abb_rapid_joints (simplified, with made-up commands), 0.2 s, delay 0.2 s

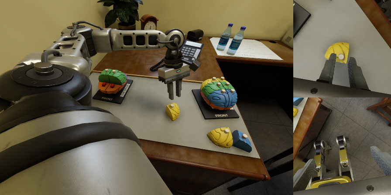R joints 136 48 -98 120 -50 98 -107, 299 -165 1103, 0 0 -100, 0 -100 0, 110. L joints 72 73 -75 108 -80 82 -65, 394 296 882, -4 -29 -96, -99 13 0, 25. Torso joints 356. Base. Head 54 45. Camera 87 66 1232, 41 58 -71, 81 -58 0
T_ROB_R: MoveAbsJ [135.9,48.2,-98.0,120.4,-50.4,97.6,-107.3], v10, fine, tool0;
T_ROB_R: g_MoveTo 110.0;
T_ROB_L: MoveAbsJ [72.4,73.1,-74.8,107.6,-79.8,82.3,-64.6], v10, fine, tool0;
T_ROB_L: g_MoveTo 25.4;
Set_torso [356.2];
Set_base [0.0,0.0,0.0];
Set_head [54.3,44.9];

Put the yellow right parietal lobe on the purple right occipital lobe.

T_ROB_R: MoveAbsJ [136.1,48.1,-97.8,120.1,-50.2,97.9,-107.3], v10, fine, tool0;
T_ROB_L: MoveAbsJ [78.9,68.2,-81.9,114.8,-94.7,89.4,-51.0], v150, fine, tool0;
Set_torso [354.3];
